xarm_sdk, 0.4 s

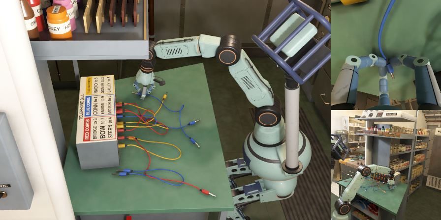R 566 -121 6, 14 1 -99, 85 52 12, 6, tips 0 -8 131, 10 12 134, -9 -2 131. Base. Camera 521 1277 1112, -4 -76 -65, -100 3 2
arm.set_servo_cartesian([566.4, -121.0, 5.6, 173.1, 3.8, 121.0])
arm.set_gripper_position(34)
arm.move_thumb(0.0, -7.7, 131.2)
arm.move_index(9.9, 11.6, 134.2)
arm.move_middle(-9.4, -1.9, 130.8)
base.move(0.0, 0.0, 0.0)

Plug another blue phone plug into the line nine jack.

arm.set_servo_cartesian([566.4, -121.1, 0.1, 173.2, 3.8, 121.0])
arm.set_gripper_position(0)
arm.move_thumb(0.0, 1.2, 125.2)
arm.move_index(-6.1, -3.4, 120.2)
arm.move_middle(5.5, -2.9, 120.8)
